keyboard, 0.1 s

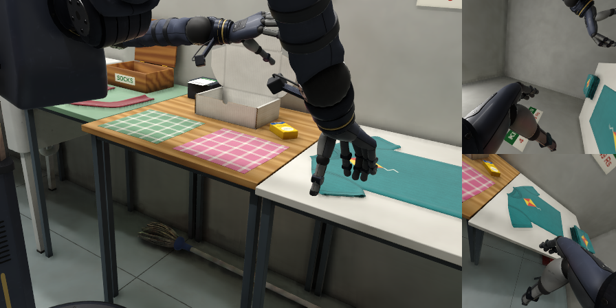R 204 313 652, 0 100 0, 72 0 69, 96, tips 15 -12 123, 21 106 124, 4 106 125, -13 107 122, -28 104 102. L 137 138 1019, 90 43 9, -37 65 66, 96, tips 15 12 123, 21 -106 124, 4 -106 125, -13 -107 122, -28 -104 102. Base. Camera 445, 2 39 92, 100 -6 0

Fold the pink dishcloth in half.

R> r1 w1 L> a8 f17 w15 k8 q6 j6
